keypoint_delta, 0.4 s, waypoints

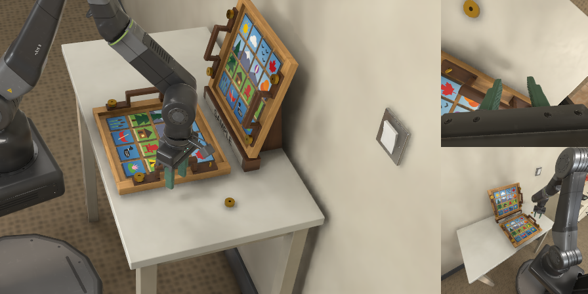R -20 1125 1118, 0 100 0, -54 0 -84, 42. Base. Camera 2019, 5 67 74, 100 -8 0

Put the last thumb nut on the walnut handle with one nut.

R549500496464501511538501492 B500500500
